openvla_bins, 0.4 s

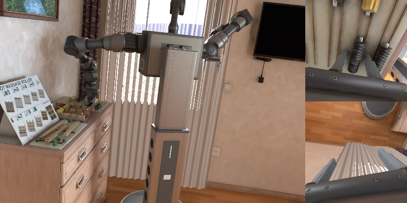R 453 -243 2254, -11 96 24, -96 -4 -28, 110. L -457 23 2099, -11 96 24, 99 13 -6, 46. Base. Camera 601, 11 -96 -24

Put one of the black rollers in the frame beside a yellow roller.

128 128 128 128 128 128 255 128 129 128 128 128 128 13 128 128 128
